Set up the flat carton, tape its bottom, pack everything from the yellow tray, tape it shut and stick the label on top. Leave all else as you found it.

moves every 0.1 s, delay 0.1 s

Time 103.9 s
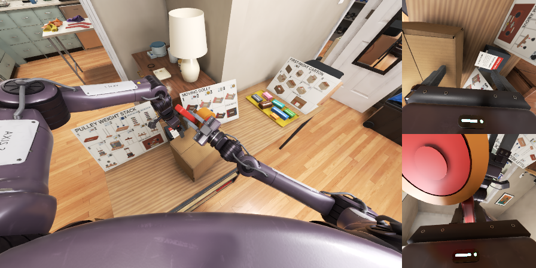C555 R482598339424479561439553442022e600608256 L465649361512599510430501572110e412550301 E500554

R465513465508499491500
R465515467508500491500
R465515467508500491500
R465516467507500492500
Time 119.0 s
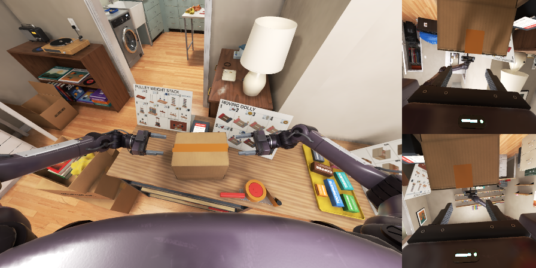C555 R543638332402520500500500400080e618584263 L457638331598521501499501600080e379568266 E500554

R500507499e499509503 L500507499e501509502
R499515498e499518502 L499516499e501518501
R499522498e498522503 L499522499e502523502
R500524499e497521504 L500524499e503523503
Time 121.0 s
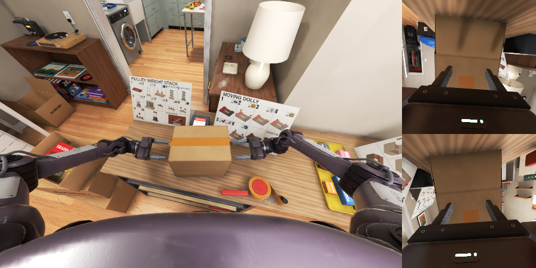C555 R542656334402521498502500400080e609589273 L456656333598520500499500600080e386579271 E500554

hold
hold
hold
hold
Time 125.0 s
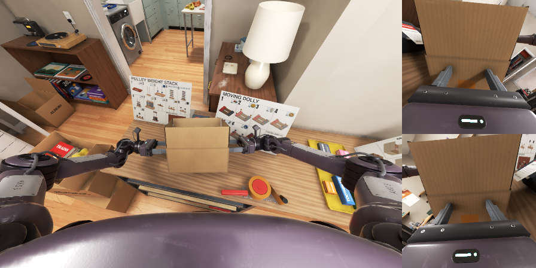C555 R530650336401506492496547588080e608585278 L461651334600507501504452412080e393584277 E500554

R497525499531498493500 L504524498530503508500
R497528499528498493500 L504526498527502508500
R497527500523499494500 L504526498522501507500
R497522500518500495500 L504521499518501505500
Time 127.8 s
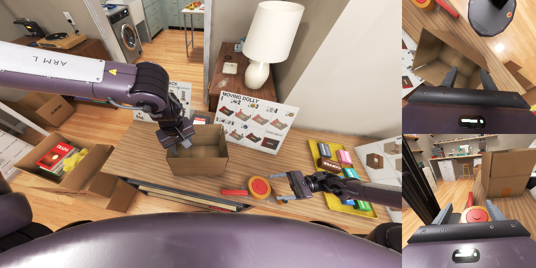C555 R579656289402521496496500600080e628562252 L486614312505600501411505455054e415516295 E500554

L514504495
L503501498499501501500
hold
L498499499
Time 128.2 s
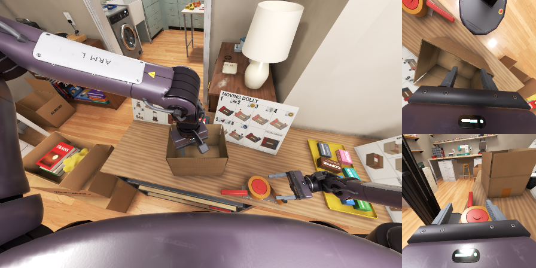C554 R579656289402521496496500600080e628562252 L491615311499600499409499458054e424516298 E500554

B500499499
B497494496
B492485491
B487476485
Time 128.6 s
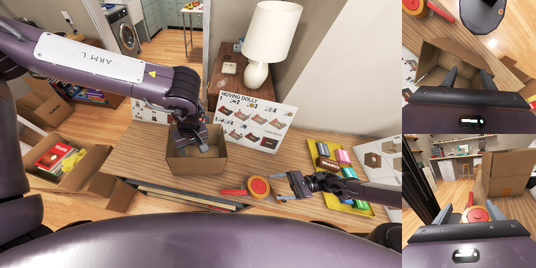C555 R580655288402521496496500600080e630562251 L491615310500600499409500458054e426516297 E500554

B483468480
B479461475
B475454471
B473450469
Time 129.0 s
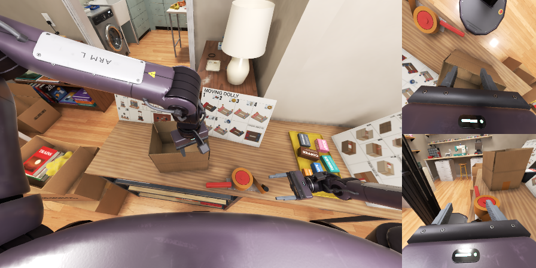C555 R579656288402521496496500600080e629562251 L491615310500600499409499458054e424516297 E500554

B472449468
B471448467
B471449467
B473451468
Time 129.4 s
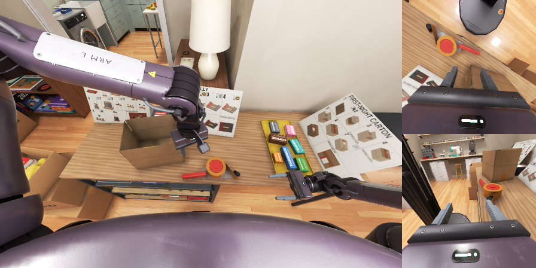C555 R579656289402521496496500600080e628562252 L491615311499600499409499458054e423516297 E500554

B475455471
B478460475
B482467479
B487475484
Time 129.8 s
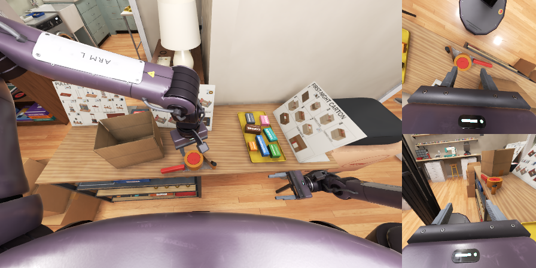C554 R578656289402521496496500600080e627562252 L490615311499600499409499458054e422516298 E500554

B491483489
hold
L497500500 B502497497
B510494495
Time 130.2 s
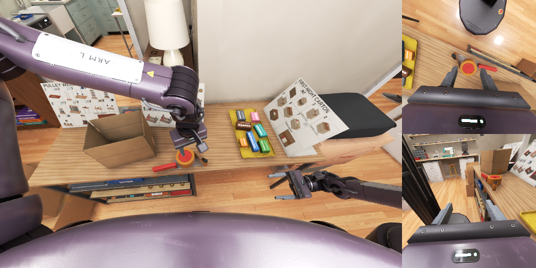C554 R578656289402521496496500600080e628562253 L490615311500600499409499458054e422516298 E500554

B518487490
B525480486
B532475481
B537470478
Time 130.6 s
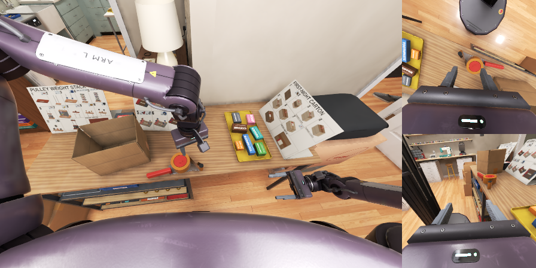C554 R579656289402521496496500600080e629563253 L491615312500600499409499458054e425516299 E500554

B542467475
B546464473
B548462471
B549461471
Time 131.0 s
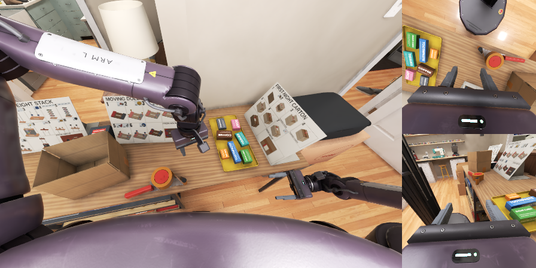C554 R579656289402521496496500600080e629563252 L491615311500600499409499458054e424516298 E500554

B549461471
B549462471
B546463472
R498498498 B543466474
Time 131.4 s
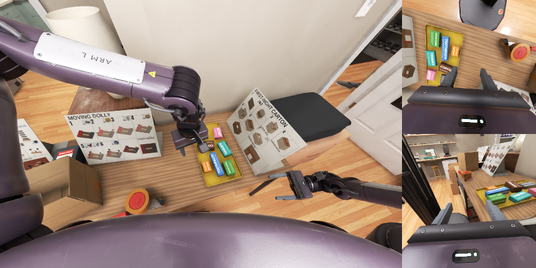C555 R579656288402521496496500600080e628562251 L491615311499600499409499458054e423516297 E500554

B539470477
B533474480
B527479484
B520485488
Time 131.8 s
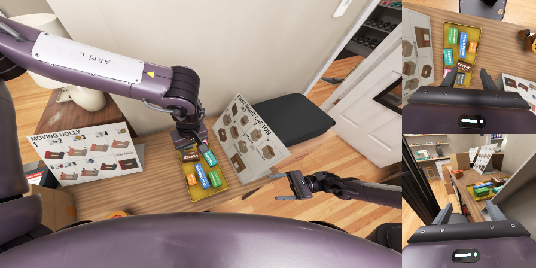C555 R578656288402521496496500600080e628562251 L490615310499600499409499458054e422516296 E500554

B512491493
hold
hold
hold
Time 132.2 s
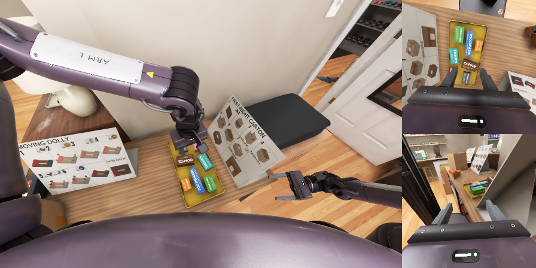C555 R578656288402521496496500600080e628562251 L490615310499600499409499458054e422516297 E500554

hold
hold
hold
hold
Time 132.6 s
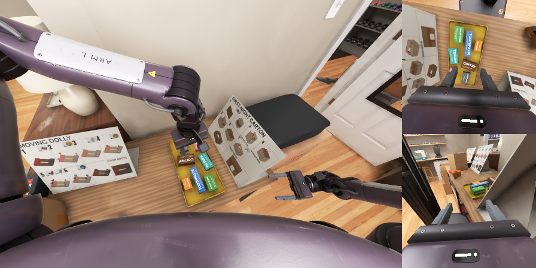C555 R579656289402521496496500600080e628563252 L491615311499600499409499458054e423516297 E500554

hold
hold
hold
L500513499
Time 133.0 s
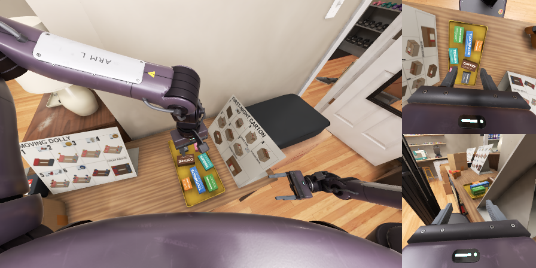C554 R579656289402521496496500600080e629562252 L491615311500600499409499458054e423516298 E500554

L501528500
L501543500
L501552499
L501556498501501499500
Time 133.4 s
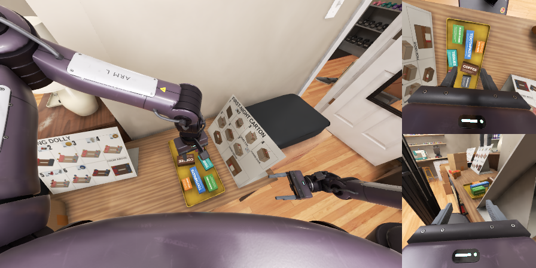C555 R579656289402521496496500600080e628562252 L491633311499600499409499458054e428526303 E500554

L501556499
L501556499
L500554499
L500545499
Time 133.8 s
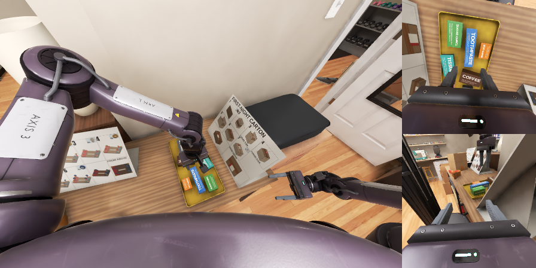C555 R579656289402521496496500600080e628562252 L492658311500600499409500459054e434542308 E500554

L499533499
L499517499
L499504499
hold
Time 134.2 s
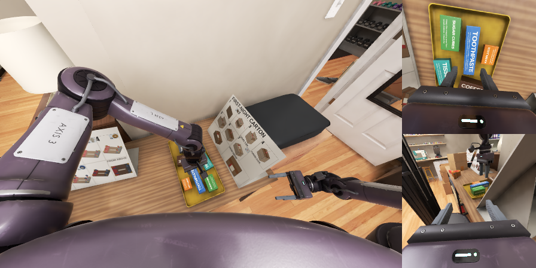C555 R579656289402521496496500600080e628562252 L492667311500600500409500459054e436548309 E500554

hold
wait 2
L499500500
hold
hold
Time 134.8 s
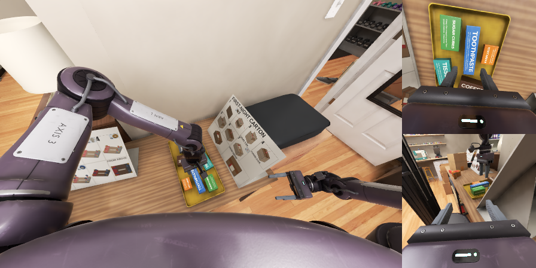C555 R579656289402521496496500600080e628562252 L492667311500600500409500459054e436548309 E500554

hold
L500503495497501499492
L501506491495501497500
L502507490494500497500
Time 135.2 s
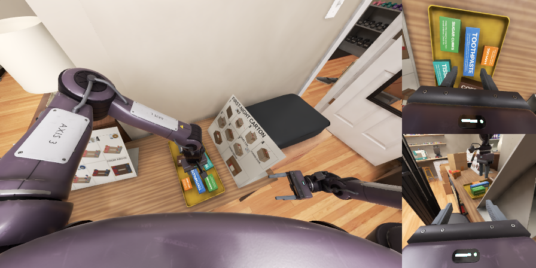C555 R579656289402521496496500600080e628562252 L492669309502600496408500460054e435549309 E500554

L502509491493500497500
L503520489491500496500
L504531487490500496500
L503531490494500497500
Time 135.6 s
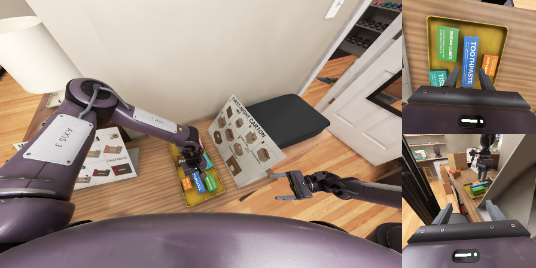C554 R579656289402521496496500600080e628562252 L494678305507598483408500460046e436557308 E500554

L501523494
L500512497
L500503498
hold
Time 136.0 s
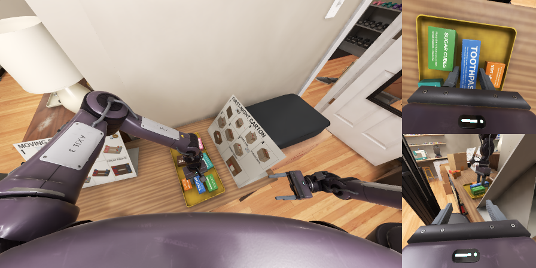C555 R579656289402521496496500600080e628562252 L495684303508598481408500460046e437562308 E500554

hold
L499499499500500500497
hold
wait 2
L499499500500500500497
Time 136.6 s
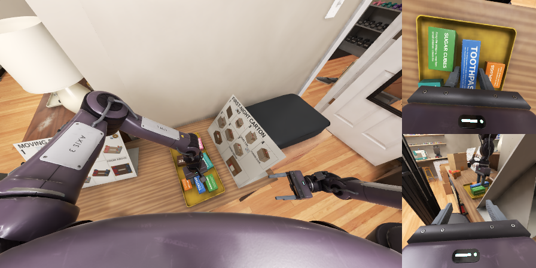C555 R579656289402521496496500600080e628562252 L495684303508598481408500460043e437562308 E500554

hold
L499500499500500500497
hold
L499499499500500500497
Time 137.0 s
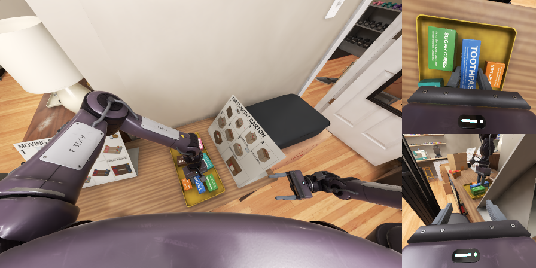C555 R579656289402521496496500600080e628562252 L495684303508598481408500460037e437562308 E500554

hold
L500499499500500500497
hold
hold
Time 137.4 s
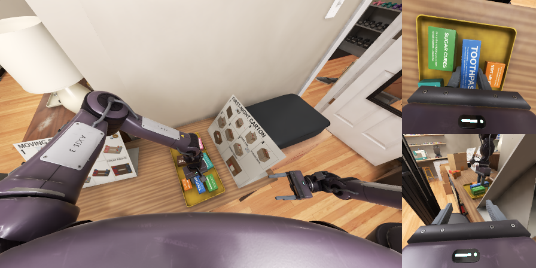C555 R579656289402521496496500600080e628562252 L495684303508598481408499460036e438562308 E500554

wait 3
L498499499
hold
L499497499
L498482501
L496466502500499500500
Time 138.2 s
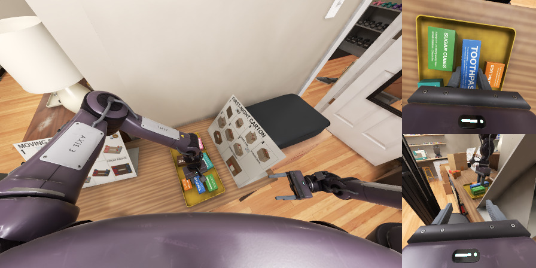C555 R579656289402521496496500600080e628562252 L495683303508598481408499460036e436560308 E500554

L489454501501493501500
L479450499502486502500
L465454496501481502500
L455461491501478502500e450471482
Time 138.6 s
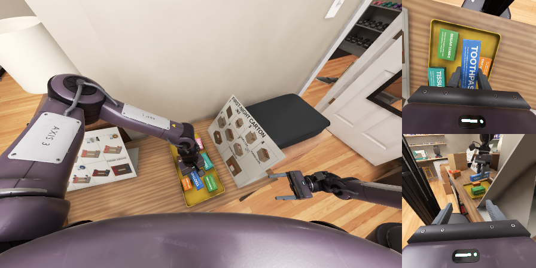C555 R579656289402521496496500600080e628562252 L488663304509598484415499447036e421546305 E500554

L448467488500476502500e446476474
L446472485498474502500e438491464
L444476484497472502500e433502453
L443479483497470501500e440503444
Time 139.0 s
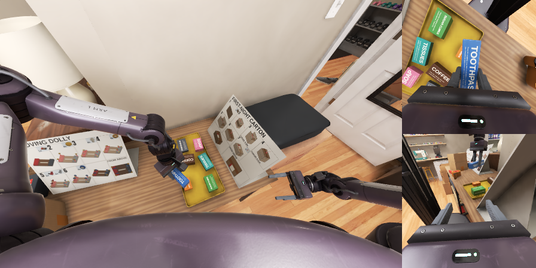C555 R579656289402521496496500600080e629562252 L466649299511599487442496419036e393540289 E500554

L443481481496469501500e448501437
L443482480494468501500
L443483479493467501500
L446485480494468500500
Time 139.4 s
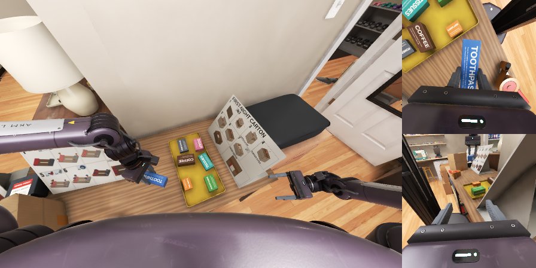C554 R579656289402521496496500600080e629563252 L441640291517598487486490401036e373544256 E500554

L459490485500473496500
L471493491507479493500e498536418
L476494493510481493500e509527422
L467492490509477495500e519514422
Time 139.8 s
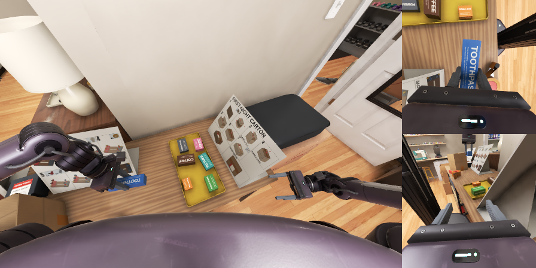C554 R579656289402521496496500600080e629563252 L425636286528596500524493403036e372559219 E500554

L454489486508470497500e528496420
L444488482507465499500e535482426
L439487481507463501500e540485437
L439487481506464502500e540495451
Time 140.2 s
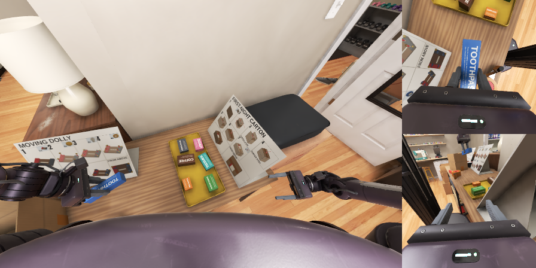C554 R579656289402521496496500600080e629563253 L404632279525594525566502425036e387556186 E500554

L439488479504465503500e536499463
L440489477498468502500e518486482
L441491474490473499500e496467502
L441492474490475498500e491466509
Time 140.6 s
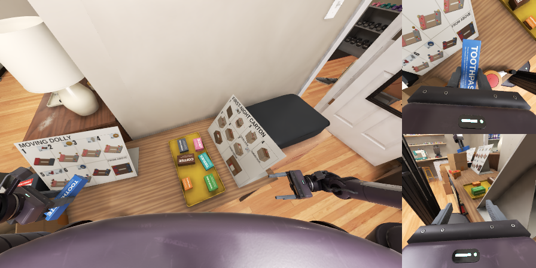C554 R579655290402521496496500600080e629563253 L377626270507594534594505467036e395548178 E500554

L441491476496473500500e500483501
L440491475499472503500e503496498
L441491473499472503500e500500500
L442492473499474502500e496499503
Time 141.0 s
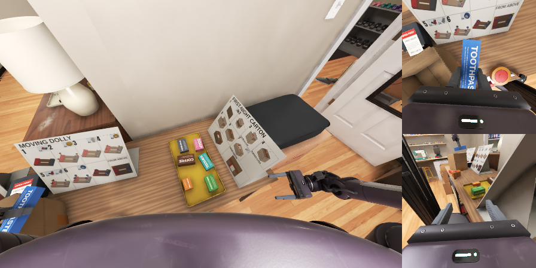C554 R579656289402521496496500600080e629563253 L351623258494596527600504507036e395544178 E500554

L442494474499475502500e492497508
L442497474499477500500e488497512
L443500474498480497500e481497520
L453507478498484496500e479499524
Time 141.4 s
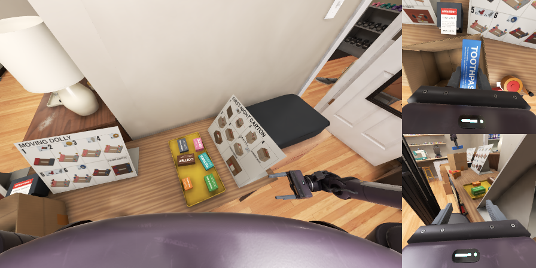C554 R579655289402521496496500600080e629563253 L326620247485596522590504543036e389543185 E500554

L467515484498488495500e481503523
L483514490499493496500
L495506496
hold
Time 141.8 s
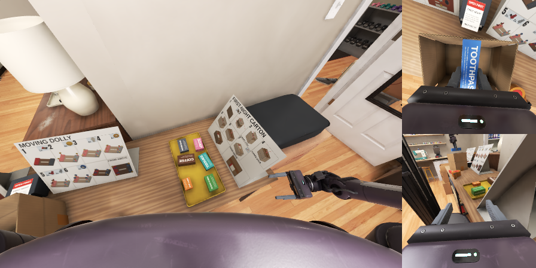C554 R580656289402521496496500600080e630563253 L314626241489598518583499557036e384544191 E500554

hold
hold
hold
hold
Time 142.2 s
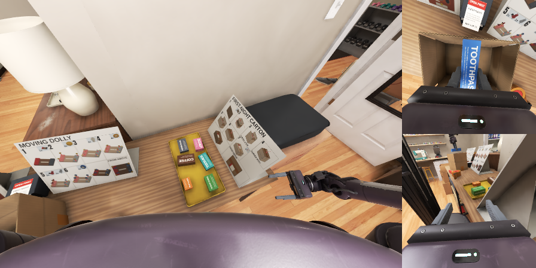C554 R579656289402521496496500600080e629563253 L313626241488598518583500556036e384544191 E500554

L501500500
hold
hold
L501501498
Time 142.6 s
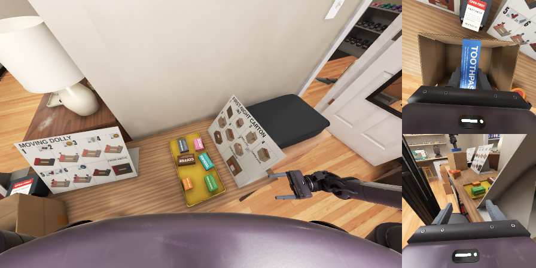C554 R579656289402521496496500600080e629563253 L314626241488598518583500556036e384544191 E500554

L501512497
L500526496499500500500
L500540496499501500500
L500550498e494519507
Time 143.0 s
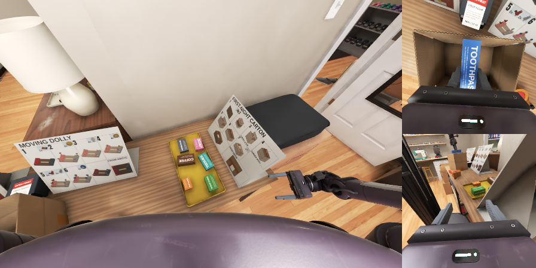C554 R579656289402521496496500600080e629563253 L313634240488598517583500556036e382547193 E500554

L500555499e494523510
L500555499e494522512
L501555498e493521515
L501553499e494524517
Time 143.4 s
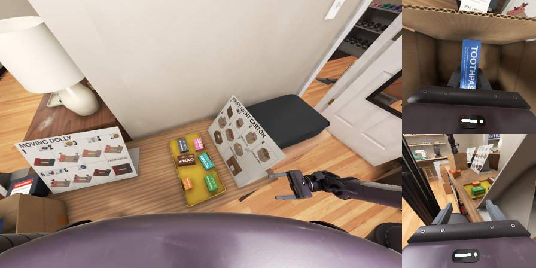C554 R580655289402521496496500600080e629563253 L313659240489598517583500555036e379557199 E500554

L501549499
L500542499e497525517
L499530499e504532509
L501519499e509533502
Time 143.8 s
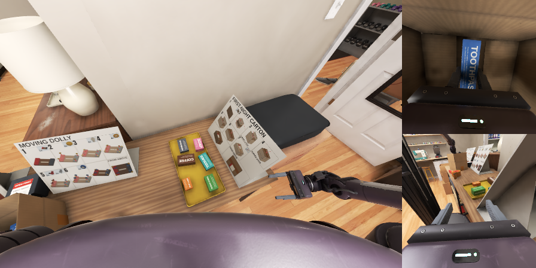C554 R580656289402521496496500600080e629563253 L313680240489598517583500555036e378569205 E500554

L503510498e507520500
hold
hold
hold
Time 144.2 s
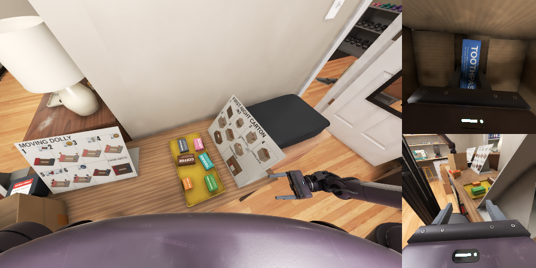C554 R579656289402521496496500600080e629563253 L313684240489598517583500555036e380575206 E500554

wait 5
L501499499500500500538
hold
hold
hold
hold
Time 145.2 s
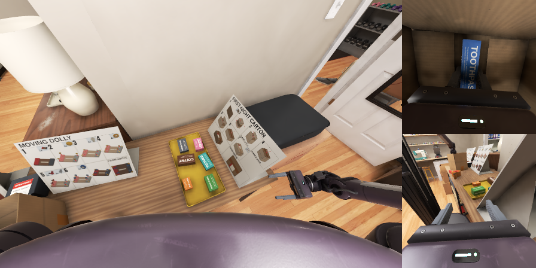C554 R579656289402521496496500600080e629563253 L313684240489598517583500555047e380575206 E500554

hold
hold
L500499499
Le502504499
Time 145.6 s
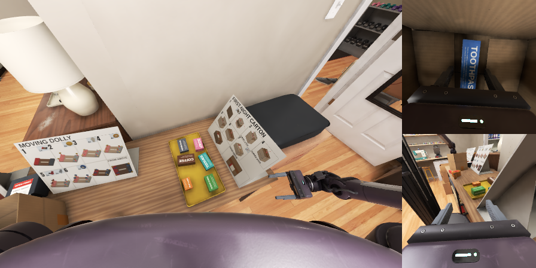C554 R579656289402521496496500600080e629563253 L313684240489598517583500555074e380574206 E500554

hold
L501491499
L501475499e502489487
L501459499e504482481
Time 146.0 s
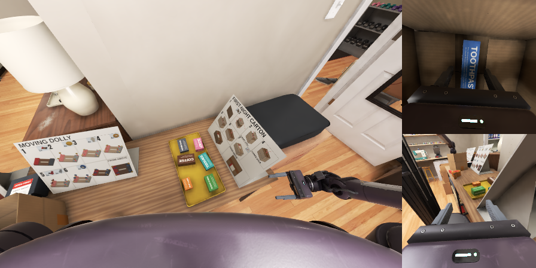C554 R580655289402521496496500600080e629563253 L314679240488598517583500555074e381573202 E500554

L501445499e502472480
L501438500e503469481
L501436500e504473484
L502436501e506476486
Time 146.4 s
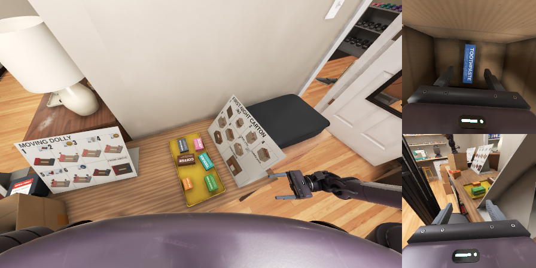C554 R579656289402521496496500600080e629563253 L313653240488598517583501555074e382561194 E500554

L504437502e503469490
L515447511501501500500e506466489
L532463525502501501500e510471487
L545478535502501502500e512487485
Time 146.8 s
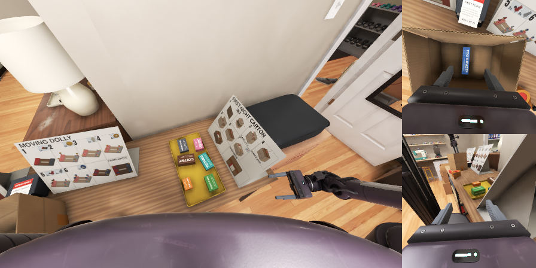C554 R580656290402521496496500600080e629563253 L321631246487597518584501555074e386548188 E500554

L550488538502502501500
L550495539502502500500e503493497
L550500538501502500500e498493503
L551503538501502500500e494501508
